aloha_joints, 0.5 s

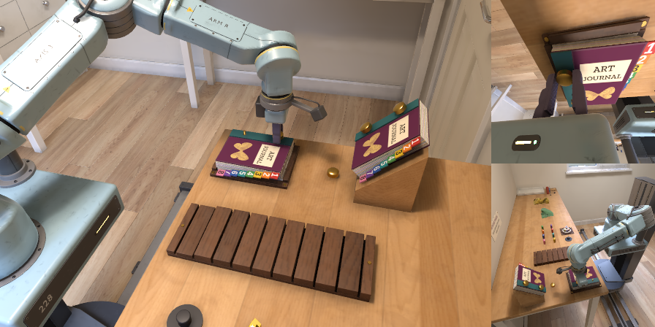R joints -77 66 -64 85 -94 -81 22, 483 412 58, 0 1 -100, 7 -100 -1, 23. Torso joints 494. Base. Camera 653 -278 611, -26 70 -66, 95 29 -6
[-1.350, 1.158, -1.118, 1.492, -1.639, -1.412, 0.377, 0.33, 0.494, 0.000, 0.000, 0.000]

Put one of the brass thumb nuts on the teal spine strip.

[-1.377, 1.166, -1.134, 1.509, -1.625, -1.420, 1.367, 0.00, 0.495, 0.000, 0.000, 0.000]
